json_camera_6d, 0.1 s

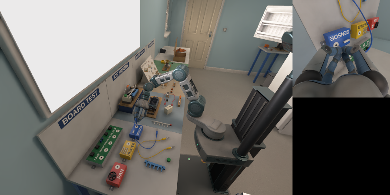R -64 168 1028, -31 95 -4, -86 -29 -43, 5, tips 0 -10 157, 14 0 160, 0 14 160, -11 0 158. Base. Camera 824, 2 -82 -57
{"arm": {"position": [-0.064, 0.168, 1.028], "rotation": [0.416, 0.099, -0.904, -0.856, -0.294, -0.426], "gripper": 0.005, "thumb": [0.000, -0.010, 0.157], "index": [0.014, 0.000, 0.160], "middle": [0.000, 0.014, 0.160], "ring": [-0.011, 0.000, 0.158]}, "base": [0.000, 0.000, 0.000]}

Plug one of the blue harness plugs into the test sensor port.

{"arm": {"position": [-0.065, 0.171, 1.029], "rotation": [0.409, 0.107, -0.906, -0.863, -0.279, -0.422], "gripper": 0.000, "thumb": [0.000, -0.007, 0.156], "index": [0.003, 0.000, 0.155], "middle": [0.000, 0.003, 0.155], "ring": [-0.006, 0.000, 0.155]}, "base": [0.000, 0.000, 0.000]}
